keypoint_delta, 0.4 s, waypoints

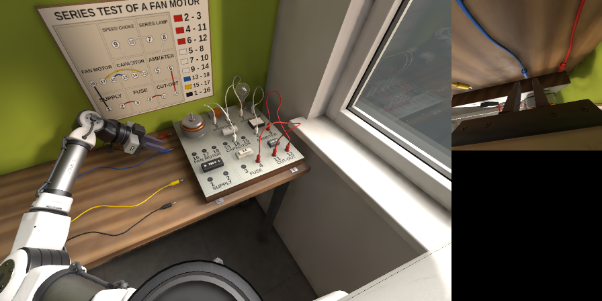R -236 524 503, 66 69 30, -41 0 91, 24. Base. Camera 567, 0 74 68, 100 0 0

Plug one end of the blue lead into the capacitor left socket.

R505533504510490504510490504 B500500500
